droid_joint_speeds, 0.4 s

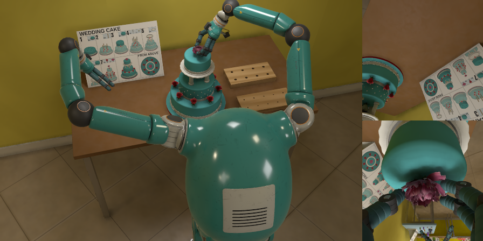R joints 146 45 -99 72 -35 66 41, 551 73 1069, -3 54 -84, -99 -12 -4, 45, tips 0 -31 145, 12 31 147, -12 31 147. L joints 90 118 -56 83 -55 87 42, 449 540 1026, 25 -24 -94, 69 72 0, 126, tips 0 102 126, 12 -101 129, -12 -102 128. Torso joints 372. Base. Camera -754 281 2104, 65 -6 -76, -10 -99 0

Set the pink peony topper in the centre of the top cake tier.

[0.00, 0.01, 0.00, 0.00, 0.00, 0.01, 0.00, 0.61, 0.000, -0.027, 0.007, 0.000, 0.021, 0.005, 0.000, 0.026, 0.004, 0.00, 0.00, 0.00, 0.00, 0.00, 0.00, 0.00, 0.00, 0.000, 0.000, 0.000, 0.000, 0.000, 0.000, 0.000, 0.000, 0.000, 0.000, 0.000, 0.000, 0.000]
